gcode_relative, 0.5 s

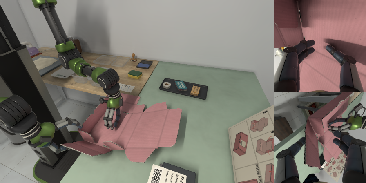R 423 -155 99, 40 63 -67, 12 69 72, 72, tips 0 -46 146, 12 43 146, -12 43 146. L 512 -7 32, 9 -57 -82, 7 82 -56, 30, tips 0 24 146, 12 -23 146, -12 -23 146. Base. Camera 818 -402 588, -31 74 -59, 93 36 -4

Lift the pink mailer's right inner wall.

T1 G91 G1 X-14.3 Y28.5 Z15.5 A-6.4 B-6.9 C22.1 S66.7
T1 M100 (thumb) 0.0 -2.4 -1.1
T1 M100 (index) 0.0 -5.0 0.0
T1 M100 (middle) 0.0 -5.0 0.0
T2 G91 G1 X0.0 Y0.0 Z0.0 A0.0 B0.0 C0.0 S47.0
